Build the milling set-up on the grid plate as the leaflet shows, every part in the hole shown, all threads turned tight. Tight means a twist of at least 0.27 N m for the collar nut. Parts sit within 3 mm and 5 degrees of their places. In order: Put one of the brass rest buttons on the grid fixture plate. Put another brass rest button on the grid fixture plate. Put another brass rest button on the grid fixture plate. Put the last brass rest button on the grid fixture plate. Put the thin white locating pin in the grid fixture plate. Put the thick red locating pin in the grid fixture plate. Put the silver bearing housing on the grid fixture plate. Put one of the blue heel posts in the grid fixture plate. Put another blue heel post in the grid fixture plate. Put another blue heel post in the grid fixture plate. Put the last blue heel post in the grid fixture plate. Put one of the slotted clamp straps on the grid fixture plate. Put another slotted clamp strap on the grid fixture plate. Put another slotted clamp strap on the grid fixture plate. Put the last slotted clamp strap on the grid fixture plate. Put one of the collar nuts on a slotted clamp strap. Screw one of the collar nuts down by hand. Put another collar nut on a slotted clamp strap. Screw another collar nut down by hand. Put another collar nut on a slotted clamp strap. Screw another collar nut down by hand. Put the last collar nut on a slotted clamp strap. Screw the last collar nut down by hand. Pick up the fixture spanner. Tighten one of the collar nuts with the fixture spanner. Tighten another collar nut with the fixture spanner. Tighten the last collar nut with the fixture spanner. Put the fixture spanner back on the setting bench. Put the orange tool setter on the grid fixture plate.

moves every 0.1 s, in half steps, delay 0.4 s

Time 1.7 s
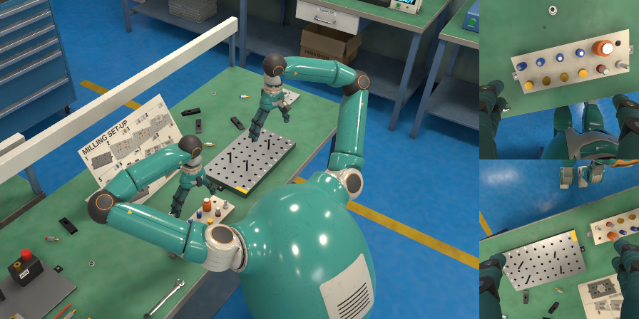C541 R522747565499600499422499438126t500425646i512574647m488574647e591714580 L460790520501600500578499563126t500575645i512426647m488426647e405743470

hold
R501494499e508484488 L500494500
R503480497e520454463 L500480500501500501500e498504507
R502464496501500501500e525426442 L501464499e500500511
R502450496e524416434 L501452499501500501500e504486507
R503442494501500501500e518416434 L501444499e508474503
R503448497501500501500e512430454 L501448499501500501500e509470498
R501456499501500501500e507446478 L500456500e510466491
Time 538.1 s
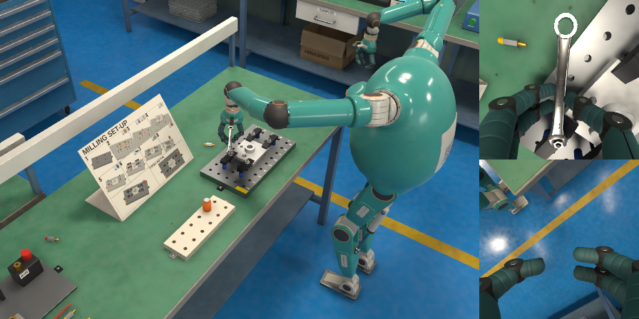C541 R647794743500600500466500594030t500476630i512523631m488523630e718713739 L488811628494600500600506499008t500514646i512489646m488488646e528734564

L498498510
L498498508
Lt500487494i500509497m500509496
hold
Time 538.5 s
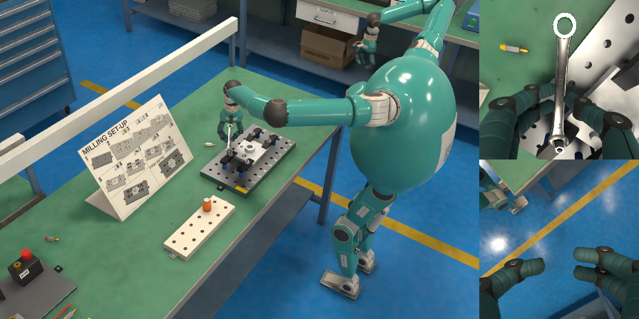C541 R647794743500600500466500594030t500476630i512523631m488523630e718713739 L488811630494600500600506499008t500514646i512488646m488488646e528734567

hold
L500484500
L500470500e500478498
L500462500
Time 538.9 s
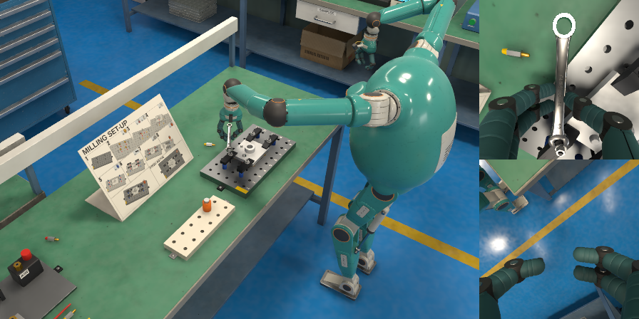C541 R647794743500600500466500594030t500476630i512523631m488523630e718713739 L488810632494600500600506499008t500514645i512488646m488488646e528735569

L502464500
L500476500
L500492500
hold
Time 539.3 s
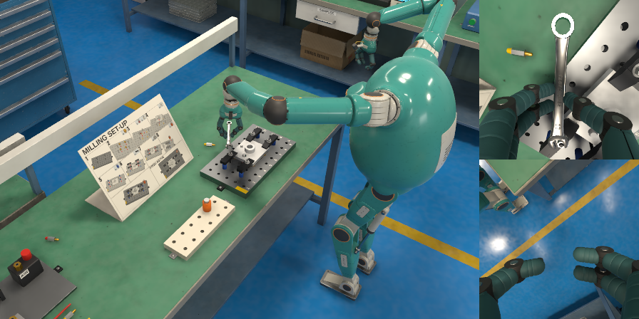C541 R647794743500600500466500594030t500476630i512523631m488523630e718713739 L487806632494600500600506499008t500513645i512488646m488488646e528732568

hold
hold
B499501506
B497502517
B496504530
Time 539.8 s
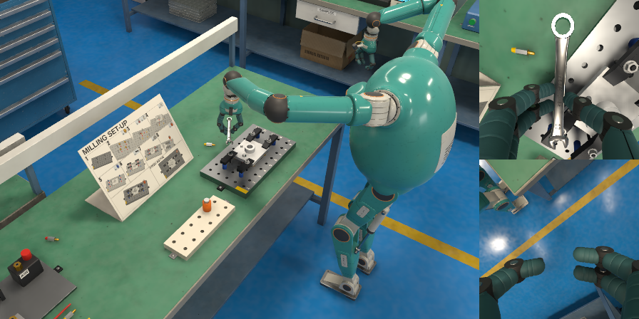C541 R647794743500600500466500594030t500476630i512523631m488523630e718712739 L488802632494600500600506499008t500513645i512488646m488488646e528730568

B494506542
B492507551
B491508559
B490509566
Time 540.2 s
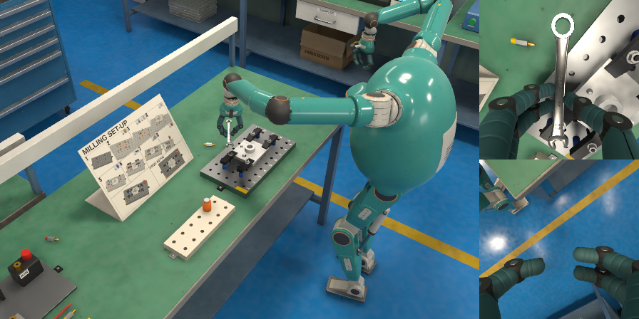C541 R643794743500600500462500593030t500476630i512523631m488523630e715712740 L488802626494600499600506502008t500513645i512488646m488488646e530730565

B490509572
B489509574
B489510575
B489510574
